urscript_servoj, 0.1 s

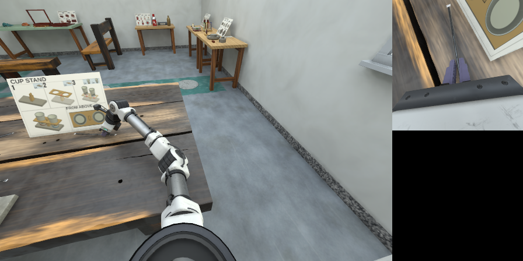R joints 4 63 -47 64 66 -76 145, 889 346 24, 16 63 -76, 97 -24 1, 9. Torso joints 541. Base. Camera 251 -17 557, 71 -15 -69, -21 -98 0
servoj([0.0734, 1.0912, -0.8169, 1.1135, 1.1604, -1.3345, 2.5261])
rq_move(235)
set_torso([0.541])
set_base([0.000, 0.000, 0.0000])

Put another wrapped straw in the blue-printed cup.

servoj([0.0755, 1.1386, -0.8200, 1.1181, 1.1875, -1.3618, 2.5536])
rq_move(255)
set_base([0.000, 0.000, 0.0001])
